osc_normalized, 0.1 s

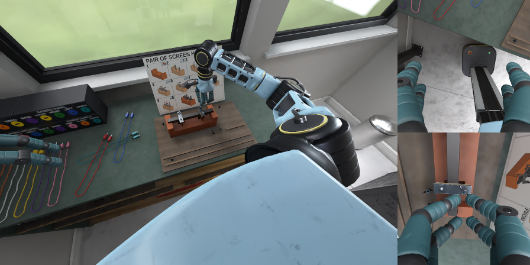R 472 -339 160, 0 0 -100, 97 -25 0, 5, tips 18 -11 131, 19 10 131, -19 11 131, -19 -10 131. L 361 199 379, 0 0 -100, 0 -100 0, 112, tips 19 66 131, 19 -66 131, -19 -66 131, -19 66 131. Base. Head -36 58. Camera 109 -41 628, 42 -31 -85, -59 -81 0

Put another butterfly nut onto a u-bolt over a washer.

[-0.097, 0.011, 0.009, -0.004, -0.002, -0.250, 0.80, 0.000, -0.007, 0.000, 0.000, 0.006, 0.000, 0.000, 0.006, 0.000, 0.000, -0.006, 0.000, 0.000, 0.000, 0.000, 0.000, 0.000, 0.000, -1.00, 0.000, 0.000, 0.000, 0.000, 0.000, 0.000, 0.000, 0.000, 0.000, 0.000, 0.000, 0.000, 0.000, 0.000, 0.000, 0.000, 0.000]
